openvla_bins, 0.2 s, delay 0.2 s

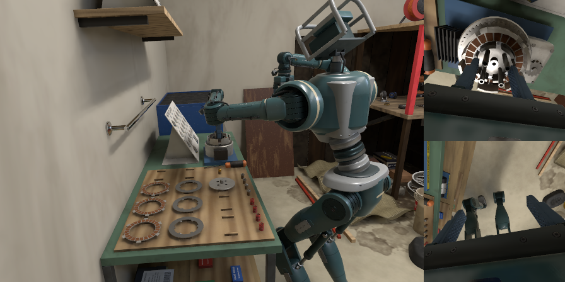R 380 -223 1456, 4 95 30, 79 -22 58, 110. L 35 -35 1451, 5 95 30, -5 -29 95, 53. Base. Camera 536, -5 -95 -30

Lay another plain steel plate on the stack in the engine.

128 128 128 128 128 128 255 118 124 101 127 128 127 100 128 128 128
